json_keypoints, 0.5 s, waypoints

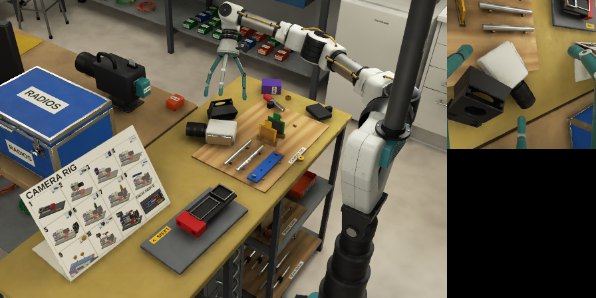R 671 -220 186, -27 55 -79, 60 74 31, 156, tips 0 -87 202, 72 42 203, -72 42 203. Base. Camera -291 1144 1300, 44 -63 -64, -81 -58 1
{"arm": {"points": [703.4, -286.7, 280.5, 617.6, -285.3, 158.9, 724.0, -155.7, 213.0], "thumb": [0.0, -86.5, 202.4], "index": [72.2, 41.9, 203.5], "middle": [-72.3, 41.9, 203.4]}, "base": [0.0, 0.0, 0.000]}

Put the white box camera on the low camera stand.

{"arm": {"points": [702.0, -281.8, 222.1, 621.1, -276.0, 102.5, 716.9, -156.6, 151.5], "thumb": [0.0, -77.1, 201.6], "index": [64.0, 36.6, 202.9], "middle": [-64.0, 36.6, 202.9]}}
